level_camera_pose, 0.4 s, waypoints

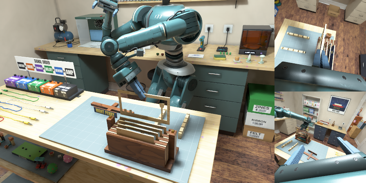R -197 100 1226, -13 23 -97, -91 -41 3, 110. L -1 353 656, 52 82 -24, -42 0 -91, 3. Base. Camera 1402, -3 46 89, 100 6 0
R451525557487523403409459503110 L500588414552582476458500409003 B500500500

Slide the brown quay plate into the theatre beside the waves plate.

L500602414552582476458500409000
